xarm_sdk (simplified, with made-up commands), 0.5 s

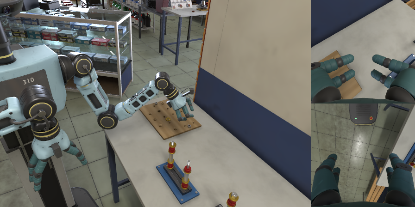R 412 -8 292, 0 0 -100, 0 100 0, 112, tips 19 -66 131, 19 66 131, -19 66 131, -19 -66 131. L 401 587 175, 49 40 -77, 63 -77 0, 33, tips 19 24 109, 19 -25 109, -19 -24 109, -19 24 109. Base. Camera 883 -94 802, -60 57 -57, 67 74 3
right.set_servo_cartesian([411.7, -8.2, 292.2, -180.0, -0.1, 180.0])
right.set_gripper_position(850)
right.move_thumb(18.6, -65.8, 131.2)
right.move_index(18.6, 65.7, 131.2)
right.move_middle(-18.6, 65.7, 131.2)
right.move_ring(-18.6, -65.7, 131.2)
left.set_servo_cartesian([401.2, 587.0, 175.2, 179.8, -39.6, 39.4])
left.set_gripper_position(250)
left.move_thumb(18.6, 24.4, 109.0)
left.move_index(18.6, -24.7, 109.3)
left.move_middle(-18.6, -24.4, 109.4)
left.move_ring(-18.6, 24.3, 108.9)
base.move(0.0, 0.0, 0.0)

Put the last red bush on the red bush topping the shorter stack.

right.set_servo_cartesian([411.7, -8.2, 292.2, -179.9, -0.1, 180.0])
left.set_servo_cartesian([271.2, 699.6, 131.6, 179.8, -31.6, 27.2])
left.move_index(18.6, -24.9, 109.1)
left.move_middle(-18.6, -24.4, 109.5)
left.move_ring(-18.6, 24.3, 109.0)
base.move(0.0, 0.1, 0.0)
